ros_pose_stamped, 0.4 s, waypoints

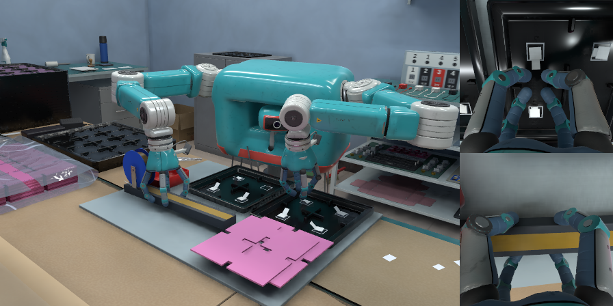R 534 -86 781, 2 11 -99, 81 58 8, 58, tips 0 -37 123, 37 0 122, 0 34 122, -34 0 122. L 363 206 807, -21 4 -98, -56 81 16, 22, tips 0 18 123, 18 0 123, 0 -17 123, -18 0 123. Base. Camera 1293 535 1219, -82 -48 -31, -51 86 2
right_pose: {position: {x: 0.5341, y: -0.0863, z: 0.7813}, orientation: {x: -0.457, y: -0.888, z: -0.055, w: 0.017}}
right_gripper: {position: 0.0582}
right_thumb: {thumb_x: 0.0000, thumb_y: -0.0372, thumb_z: 0.1226}
right_index: {index_x: 0.0371, index_y: 0.0000, index_z: 0.1225}
right_middle: {middle_x: 0.0000, middle_y: 0.0344, middle_z: 0.1223}
right_ring: {ring_x: -0.0342, ring_y: 0.0000, ring_z: 0.1223}
left_pose: {position: {x: 0.3630, y: 0.2058, z: 0.8069}, orientation: {x: 0.301, y: -0.947, z: -0.054, w: 0.096}}
left_gripper: {position: 0.0219}
left_thumb: {thumb_x: 0.0000, thumb_y: 0.0178, thumb_z: 0.1229}
left_index: {index_x: 0.0176, index_y: 0.0000, index_z: 0.1233}
left_middle: {middle_x: 0.0000, middle_y: -0.0174, middle_z: 0.1229}
left_ring: {ring_x: -0.0177, ring_y: 0.0000, ring_z: 0.1228}
base: {forward: 0.0000, left: 0.0000, turn_left: 0.000}

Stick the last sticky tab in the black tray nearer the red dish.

right_pose: {position: {x: 0.5308, y: -0.0882, z: 0.7790}, orientation: {x: -0.458, y: -0.888, z: -0.032, w: 0.012}}
right_gripper: {position: 0.0432}
right_thumb: {thumb_x: 0.0000, thumb_y: -0.0069, thumb_z: 0.1097}
right_index: {index_x: -0.0039, index_y: -0.0020, index_z: 0.1014}
right_middle: {middle_x: 0.0020, middle_y: -0.0037, middle_z: 0.1028}
right_ring: {ring_x: 0.0027, ring_y: -0.0020, ring_z: 0.1033}
left_pose: {position: {x: 0.3623, y: 0.2060, z: 0.8076}, orientation: {x: 0.301, y: -0.947, z: -0.054, w: 0.095}}
left_thumb: {thumb_x: 0.0000, thumb_y: 0.0180, thumb_z: 0.1228}
left_index: {index_x: 0.0171, index_y: 0.0000, index_z: 0.1226}
left_middle: {middle_x: 0.0000, middle_y: -0.0178, middle_z: 0.1230}
left_ring: {ring_x: -0.0180, ring_y: 0.0000, ring_z: 0.1229}
